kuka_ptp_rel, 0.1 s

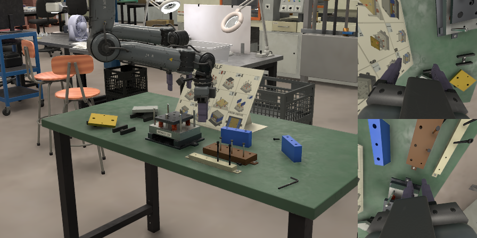R joints -9 4 -14 92 -11 -82 44, 351 -156 132, 0 1 -100, -31 -95 -1, 24. L joints -17 2 1 104 -54 -87 -16, 300 200 170, 0 0 -100, -94 -34 0, 80. Torso joints 766. Base. Camera 116 -1790 622, 9 95 -29, 100 -10 -2

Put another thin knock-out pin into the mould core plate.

R: PTP_REL {A1 2.06, A2 0.27, A3 2.66, A4 -2.88, A5 -4.25, A6 0.98, A7 1.47}
L: PTP_REL {A1 -0.02, A2 -0.05, A3 0.04, A4 0.04, A5 -0.03, A6 -0.05, A7 -0.03}
